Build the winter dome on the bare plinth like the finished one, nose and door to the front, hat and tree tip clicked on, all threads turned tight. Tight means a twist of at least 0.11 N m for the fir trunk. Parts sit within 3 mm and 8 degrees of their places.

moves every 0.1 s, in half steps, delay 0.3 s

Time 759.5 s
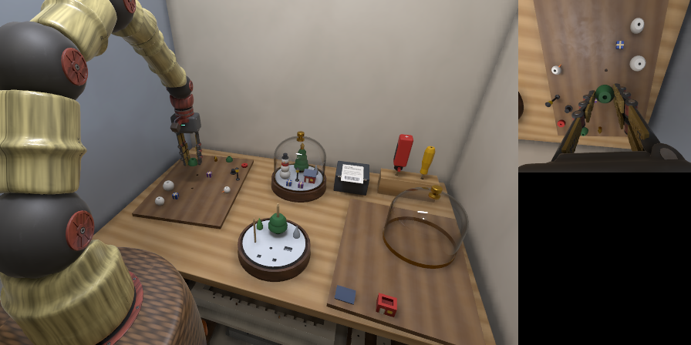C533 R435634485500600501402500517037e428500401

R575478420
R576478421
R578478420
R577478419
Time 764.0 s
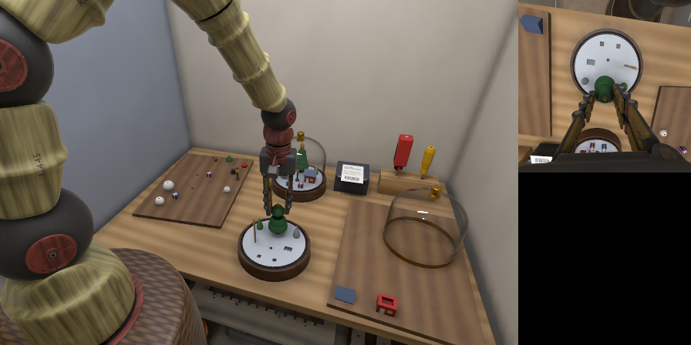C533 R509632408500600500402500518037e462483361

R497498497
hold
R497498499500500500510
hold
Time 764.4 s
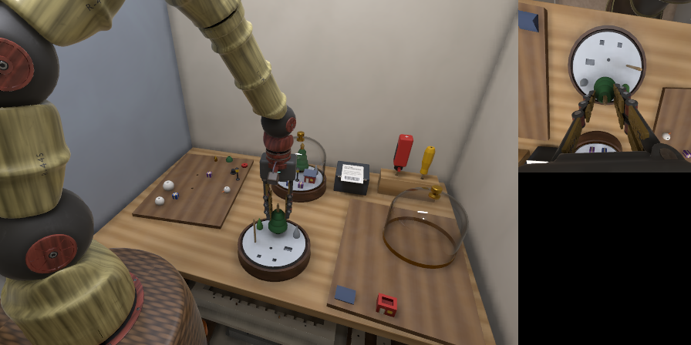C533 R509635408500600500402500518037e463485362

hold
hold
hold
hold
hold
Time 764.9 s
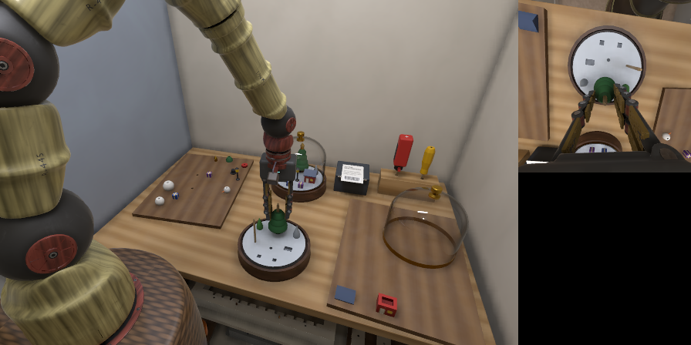C533 R509635408500600500402500518041e463485362

hold
hold
hold
R497496497
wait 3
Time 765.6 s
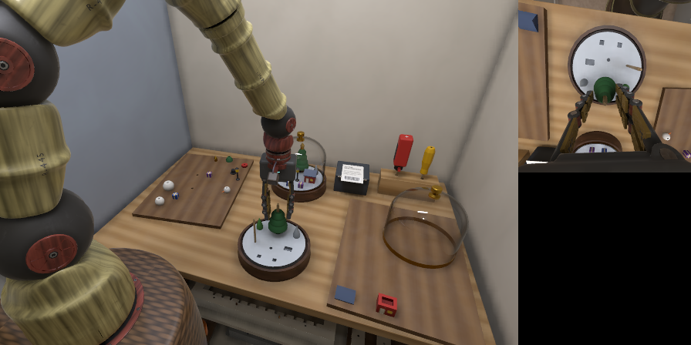C533 R509635408500600500402500518048e463485362

R497480499
R497460503
R491438519
R481428540500500500496
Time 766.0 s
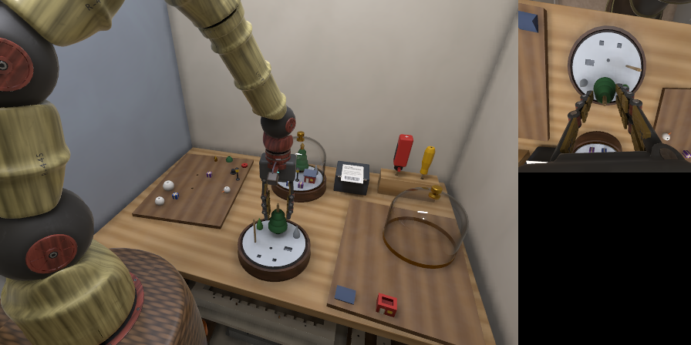C533 R509634408500600500402500518048e463484361

R472436568
R464458591
R459482602
R458496605
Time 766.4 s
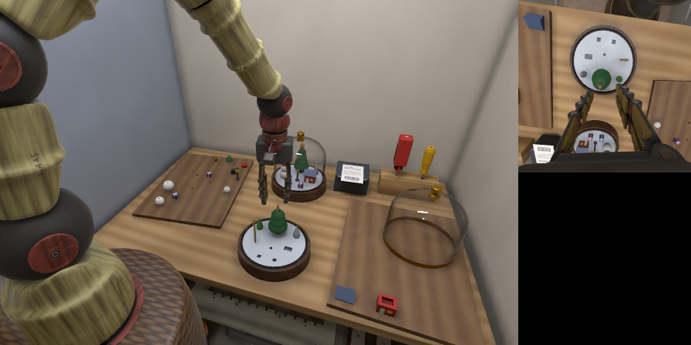C533 R506621416501600500402501518047e456479360

R459506602503500501500
R458508601
R458512601
R459512602
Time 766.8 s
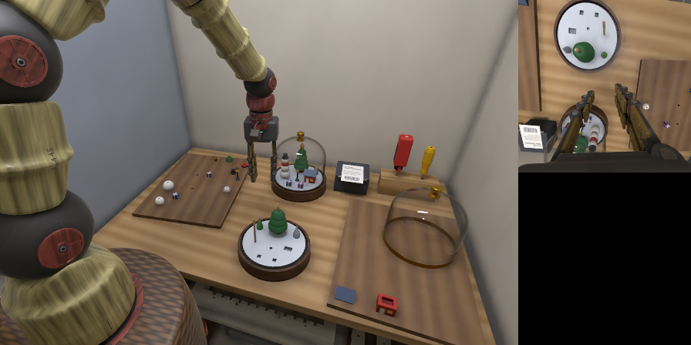C533 R498619436501600499402501518044e454481368

R459514602504500500500
R459514602
R458514601
R459512602
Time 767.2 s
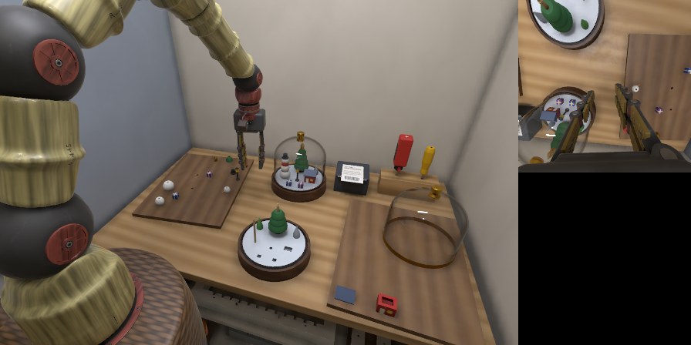C533 R490622458500600500402500518044e453489382

R461512601
R461512601
R461514601
R461514601504500500500
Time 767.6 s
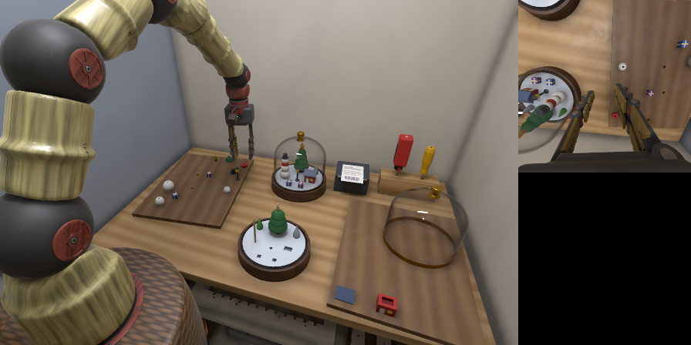C533 R480625481500600500402500518044e450498395

R460518600
R462522599
R464532595
R466544590
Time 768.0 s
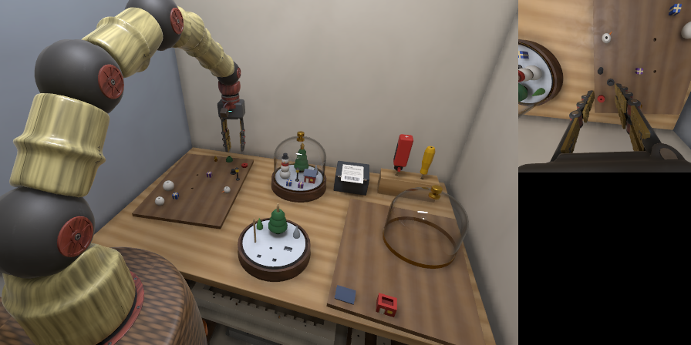C533 R470629506500600501402500518044e446516412

R473562572
R481572550
R491562524
R498542505
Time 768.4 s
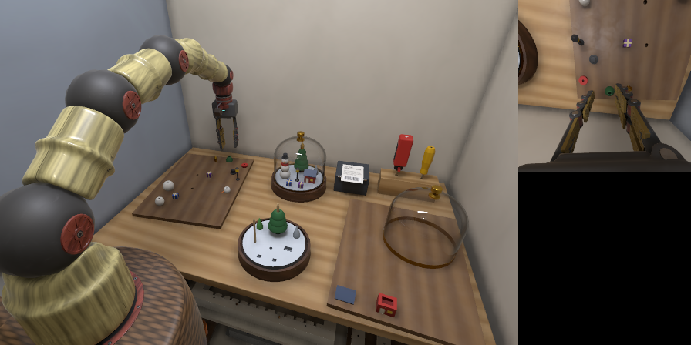C533 R463637524500600501402500518044e443533422

R503518497
hold
hold
hold
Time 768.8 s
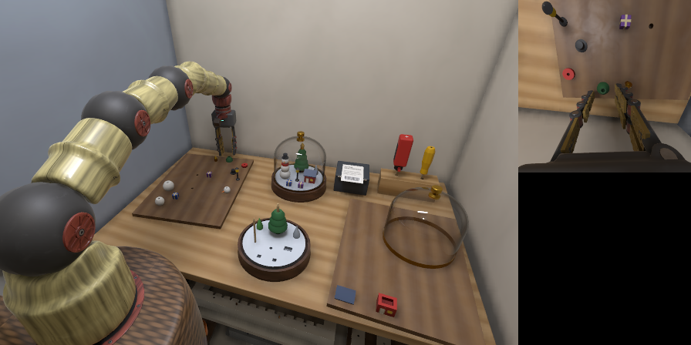C533 R461649530500600501402500518044e442551428

hold
hold
R503496492
hold
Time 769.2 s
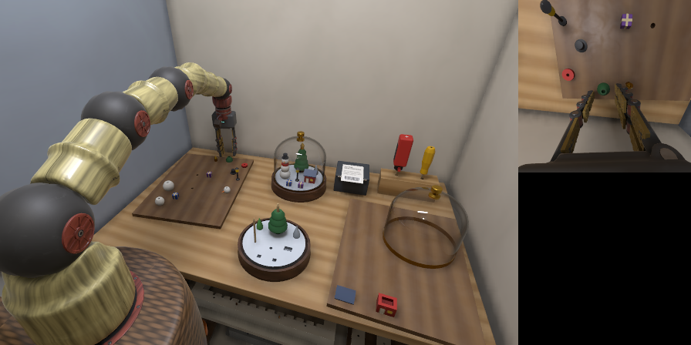C533 R461650530500600502402500518044e442551428

R503494492
hold
hold
hold
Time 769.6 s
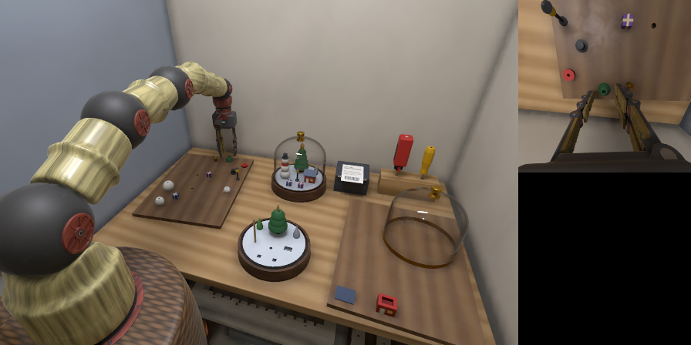C533 R462649529500600502402500518044e442551428

R502506495
R501514493
R501524493
R502524495
R502524495
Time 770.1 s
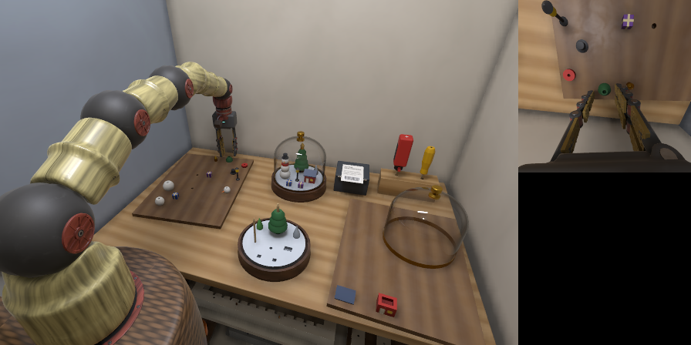C533 R462650529500600502402500518044e442551428

R502516495
R501506493
R501502493502500499500
hold
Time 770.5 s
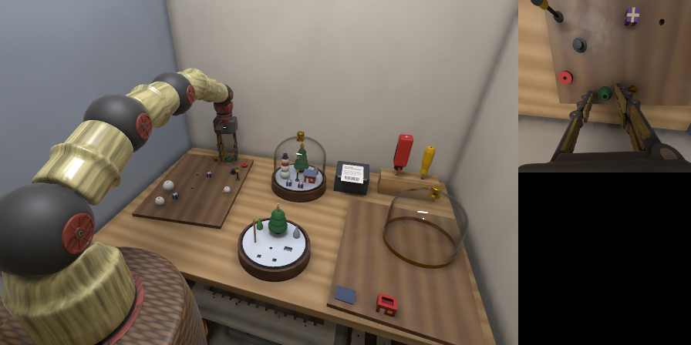C533 R462657529500600502402500518044e443556428

R500502496500500500483
hold
hold
hold
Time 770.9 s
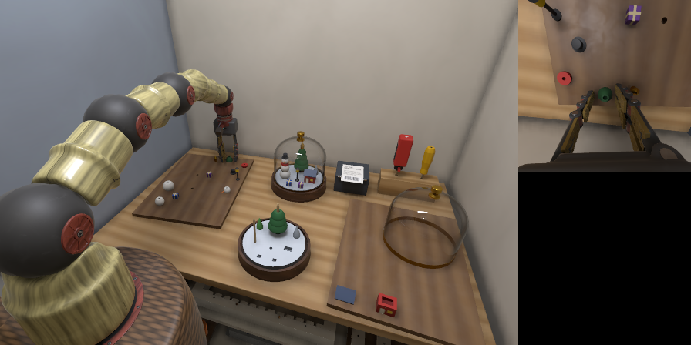C533 R462657529500600503402500518044e443556428

hold
hold
R503500492
hold
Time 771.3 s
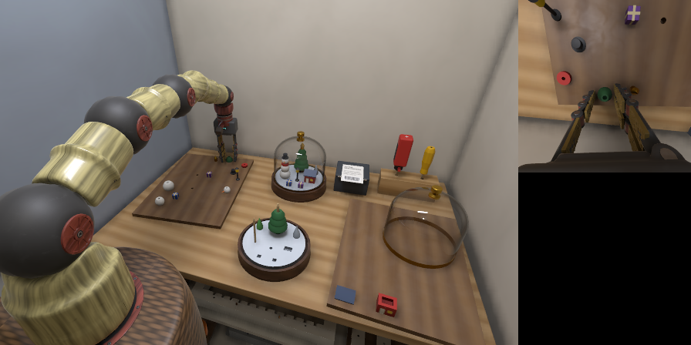C533 R462657529500600502402499518036e443556428

R503500492502500499496
hold
hold
hold
